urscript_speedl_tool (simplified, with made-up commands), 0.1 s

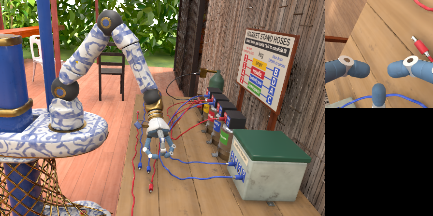R 35 482 763, 20 66 -72, -7 75 66, 26, tips 0 -21 132, 18 10 133, -18 10 133. Base. Camera 606, 3 36 93, 100 -7 0

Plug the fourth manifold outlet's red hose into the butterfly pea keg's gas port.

speedl(in_tool([0.055, 0.117, 0.088, -0.17, 0.36, 0.08]), a=5)
rq_move(210)
set_thumb([0.000, 0.000, 0.000])
set_index([0.000, 0.000, 0.000])
set_middle([0.000, 0.000, 0.000])
set_base([0.000, 0.000, 0.00])
